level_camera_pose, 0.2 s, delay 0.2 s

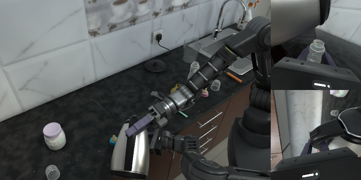R -16 633 481, -81 22 -54, 2 94 35, 30. L -3 849 613, -92 26 29, 30 0 95, 51. Camera 898, 0 66 75, 100 -1 0
R496658370419522446502594535030 L499712403408526529530500595051

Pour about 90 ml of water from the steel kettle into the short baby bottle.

R496657371419520445502595532000 L499712403408526529530500595041
